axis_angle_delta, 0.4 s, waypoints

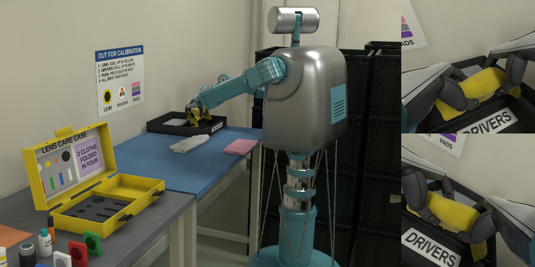R 662 -137 907, -3 28 -96, 98 22 3, 28, tips 15 24 125, 21 68 126, 4 65 125. L 647 -73 910, 16 -55 -82, -97 -22 -4, 32, tips 15 -21 125, 21 -70 126, 4 -66 125. Base. Camera -807 1889 1462, 57 -78 -26, -81 -59 1

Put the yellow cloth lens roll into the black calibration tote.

right position: 0.7 0.0 -1.6; rotation: -0.08 -0.16 -0.98 0.5; gripper: 2.5; thumb: 0.0 0.2 0.0; index: 0.0 -0.2 -0.1; middle: 0.0 0.1 0.0
left position: 0.7 0.0 -1.6; rotation: -0.06 -0.40 -0.91 0.5; gripper: 1.7; thumb: 0.0 -0.3 0.0; index: 0.0 0.3 0.0; middle: 0.0 0.0 0.0
base: 0.0 0.1 0.0
